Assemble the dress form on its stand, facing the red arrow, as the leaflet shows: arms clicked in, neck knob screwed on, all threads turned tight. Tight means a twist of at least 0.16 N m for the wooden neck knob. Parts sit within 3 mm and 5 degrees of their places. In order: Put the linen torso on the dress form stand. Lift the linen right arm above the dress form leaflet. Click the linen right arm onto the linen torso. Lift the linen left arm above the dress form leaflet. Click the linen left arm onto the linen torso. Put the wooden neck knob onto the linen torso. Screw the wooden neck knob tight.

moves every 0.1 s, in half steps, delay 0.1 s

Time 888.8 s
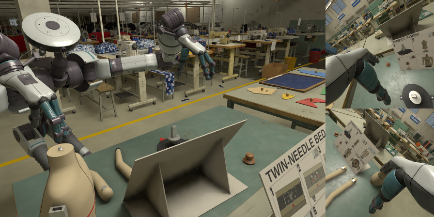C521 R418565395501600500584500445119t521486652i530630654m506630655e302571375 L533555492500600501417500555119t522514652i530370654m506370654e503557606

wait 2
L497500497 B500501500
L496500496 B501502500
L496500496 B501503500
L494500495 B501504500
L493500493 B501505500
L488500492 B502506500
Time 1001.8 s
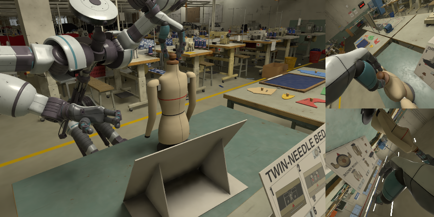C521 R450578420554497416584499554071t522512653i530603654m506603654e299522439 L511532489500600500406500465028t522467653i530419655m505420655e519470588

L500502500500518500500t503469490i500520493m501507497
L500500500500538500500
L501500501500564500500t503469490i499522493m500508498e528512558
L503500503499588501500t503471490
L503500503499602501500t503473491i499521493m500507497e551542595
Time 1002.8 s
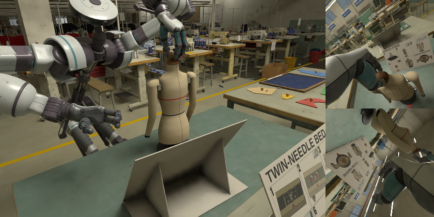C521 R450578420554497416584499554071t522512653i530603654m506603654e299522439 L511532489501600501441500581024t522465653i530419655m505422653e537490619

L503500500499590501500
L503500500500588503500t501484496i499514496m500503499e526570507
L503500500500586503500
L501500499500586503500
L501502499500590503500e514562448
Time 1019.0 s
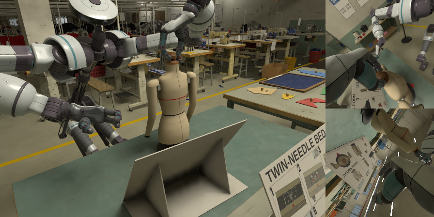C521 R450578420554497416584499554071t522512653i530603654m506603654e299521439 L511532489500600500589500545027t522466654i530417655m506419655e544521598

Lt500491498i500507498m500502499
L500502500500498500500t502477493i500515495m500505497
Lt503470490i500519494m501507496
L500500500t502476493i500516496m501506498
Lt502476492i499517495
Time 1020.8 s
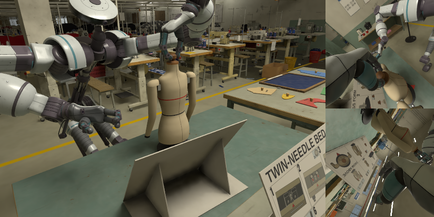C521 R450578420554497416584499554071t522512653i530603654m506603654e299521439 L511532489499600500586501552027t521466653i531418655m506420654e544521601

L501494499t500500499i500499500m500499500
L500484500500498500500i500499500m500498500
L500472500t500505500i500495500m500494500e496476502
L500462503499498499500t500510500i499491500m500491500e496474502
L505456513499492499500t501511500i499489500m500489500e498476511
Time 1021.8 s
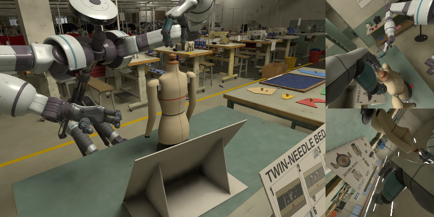C521 R450578420554497416584499554071t522512653i530603654m506603654e299521439 L517519499500600500569500572069t521486654i530397655m506398655e545513615

L535488559500454500500e498486598
L535488559500456500500e495490592
L534488561500456500500e490488591
L537488560500456500500
L535486559499456499500
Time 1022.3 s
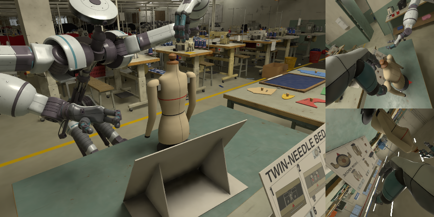C521 R450578420554497416584499554071t522512653i530603654m506603654e299521439 L526516515500600500534500594070t521487653i530397655m506396654e543509639

L534490558500456500500
L531490552500460500500
L528492544500466500500e484492553
L520494532500476500500e486490539
L511496521500486500500
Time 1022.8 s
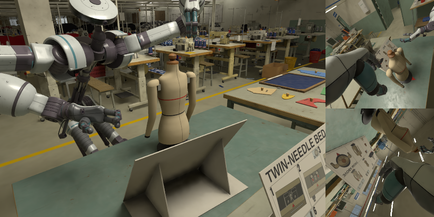C521 R450578420554497416584499554071t522512653i530603654m506603654e299521439 L534514527500600500501500600070t521487653i530397655m506396654e539508655

L505498510501492499500
L503498503
hold
hold
hold
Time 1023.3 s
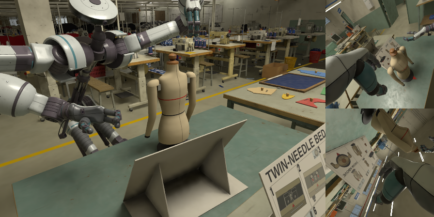C521 R450578420554497416584499554071t522512653i530603654m506603654e299521439 L534513528500600500497500600070t521487653i530397655m506396654e538507657

hold
hold
hold
hold
hold
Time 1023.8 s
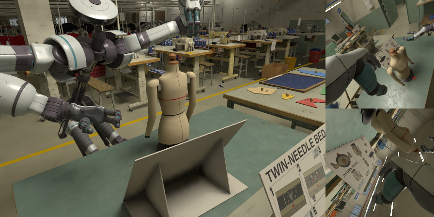C521 R450578420554497416584499554071t522512653i530603654m506603654e299521439 L534513529500600500497500600070t521487653i530397655m506396654e538507657

hold
hold
hold
hold
hold
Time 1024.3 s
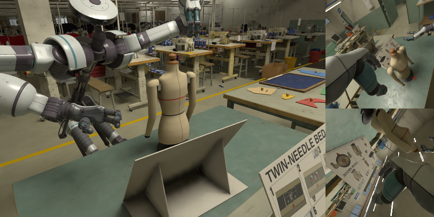C521 R450578420554497416584499554071t522512653i530603654m506603654e299521439 L534513529500600500497500600070t521487653i530397655m506396654e538507657

done
